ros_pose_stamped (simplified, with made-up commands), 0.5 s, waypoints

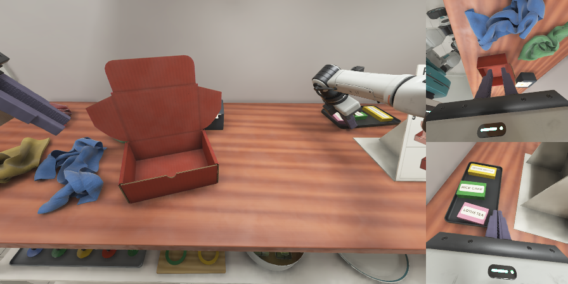R 534 -677 22, -10 -70 -71, -99 15 0, 2. L 534 203 191, 0 -54 -84, 100 -1 0, 26. Base. Camera 152 -24 394, 74 -21 -64, -28 -96 0
right_pose: {position: {x: 0.5338, y: -0.6766, z: 0.0216}, orientation: {x: 0.602, y: -0.700, z: 0.251, w: 0.289}}
right_gripper: {position: 0.0021}
left_pose: {position: {x: 0.5337, y: 0.2025, z: 0.1908}, orientation: {x: 0.681, y: 0.676, z: -0.200, w: 0.199}}
left_gripper: {position: 0.0260}
base: {forward: 0.0000, left: 0.0000, turn_left: 0.000}

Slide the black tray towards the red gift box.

right_pose: {position: {x: 0.5560, y: -0.4924, z: 0.0227}, orientation: {x: 0.611, y: -0.693, z: 0.255, w: 0.287}}
right_gripper: {position: 0.0000}
left_pose: {position: {x: 0.5338, y: 0.2025, z: 0.1908}, orientation: {x: 0.681, y: 0.676, z: -0.200, w: 0.199}}
